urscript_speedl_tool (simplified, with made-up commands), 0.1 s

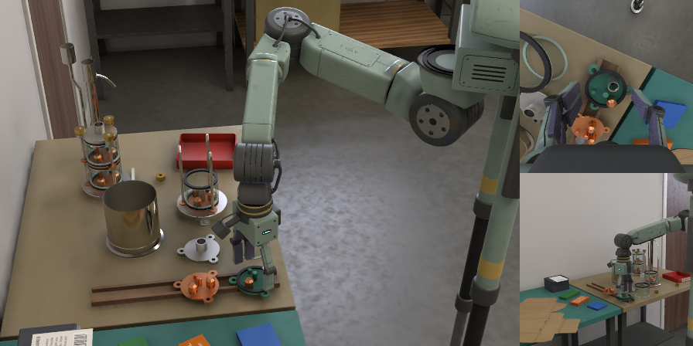R -10 980 1095, 0 100 0, 50 -1 -87, 83. Base. Camera 1026, 0 57 82, 100 0 0

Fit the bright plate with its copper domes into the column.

speedl(in_tool([0.001, -0.002, 0.043, 0.00, 0.00, 0.00]), a=5)
rq_move(79)
set_base([0.000, 0.000, 0.00])
